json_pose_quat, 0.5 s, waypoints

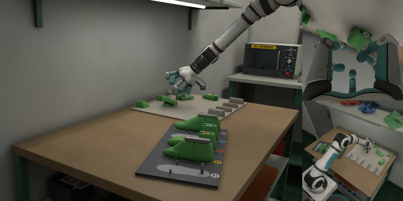R 845 10 81, 64 22 -73, 19 88 43, 57, tips 0 -34 144, 26 -8 108, 28 40 147, -16 22 108, -26 -9 109. Base. Camera 135 1314 385, 52 -82 -23, -84 -54 3
{"arm": {"position": [0.845, 0.010, 0.081], "rotation": [0.319, 0.165, 0.916, 0.179], "gripper": 0.057, "thumb": [0.000, -0.034, 0.144], "index": [0.026, -0.008, 0.108], "middle": [0.028, 0.040, 0.147], "ring": [-0.016, 0.022, 0.108], "little": [-0.026, -0.009, 0.109]}, "base": [0.000, 0.000, 0.000]}

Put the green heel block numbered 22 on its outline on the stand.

{"arm": {"position": [0.846, 0.010, 0.040], "rotation": [0.316, 0.160, 0.914, 0.201], "thumb": [0.000, -0.034, 0.143], "index": [0.025, -0.008, 0.109], "middle": [0.028, 0.039, 0.147], "little": [-0.025, -0.009, 0.109]}}
